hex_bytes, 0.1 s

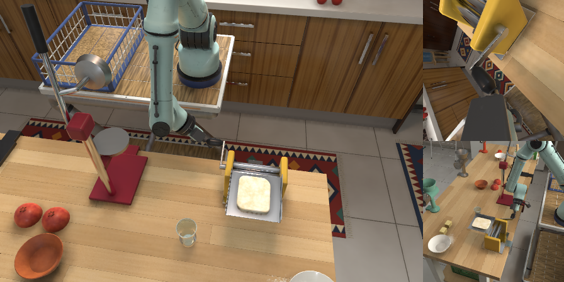R -6 775 641, 69 71 -12, -61 50 -61, 40. Camera 880, -1 76 65, 100 1 0

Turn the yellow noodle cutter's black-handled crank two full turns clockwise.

8547E07B8800800800000
